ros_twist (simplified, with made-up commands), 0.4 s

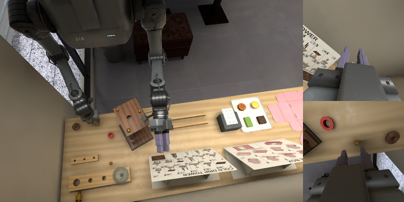R 279 -156 113, 0 0 -100, 0 -100 0, 38. L 570 212 447, 96 -7 -28, 13 -76 63, 26. Base. Camera 683 144 1164, -42 7 -90, 15 99 0

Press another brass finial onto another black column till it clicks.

right_twist: {linear: {x: -0.027, y: -0.023, z: -0.136}, angular: {x: 0.00, y: 0.00, z: 0.00}}
right_gripper: {position: 0.038}
left_twist: {linear: {x: 0.000, y: 0.000, z: 0.000}, angular: {x: 0.00, y: 0.00, z: 0.00}}
left_gripper: {position: 0.026}
cmd_vel: {linear: {x: 0.000, y: 0.000}, angular: {z: 0.000}}
